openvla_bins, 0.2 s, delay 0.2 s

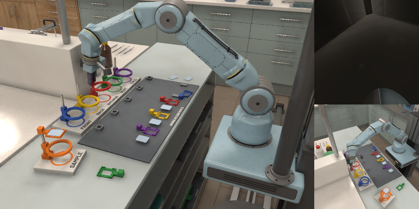R -274 -97 1211, -15 81 56, 41 -47 78, 16. Camera 1529, -2 -86 -51

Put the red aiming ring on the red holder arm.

128 130 129 128 128 128 0
